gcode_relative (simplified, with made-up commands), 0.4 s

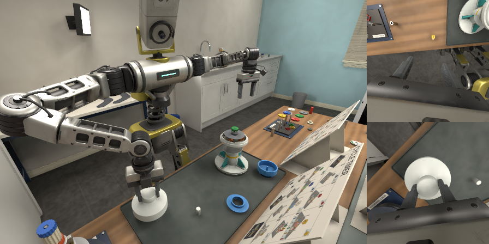R 317 -267 92, 0 0 -100, 42 91 0, 49. L 251 402 276, 1 0 -100, -32 -95 -1, 70. Base. Camera 728 -448 578, -69 58 -44, 66 75 -3

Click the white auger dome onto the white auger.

T1 G91 G1 X6.5 Y64.0 Z54.1 A0.0 B0.0 C0.0 S39.1
